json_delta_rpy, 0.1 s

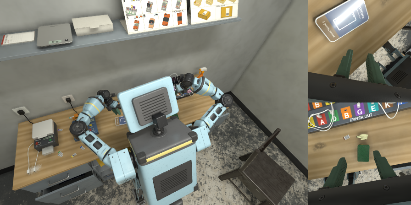R 431 -343 1104, 27 1 -96, 0 -100 -1, 55. L 511 160 972, -36 -31 -88, -65 -59 47, 28. Base. Camera -229 239 2036, 54 -30 -78, -41 -91 6

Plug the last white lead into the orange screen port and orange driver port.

{"base": {"forward": 0.8, "left": 17.6, "turn_left": 0.0}}
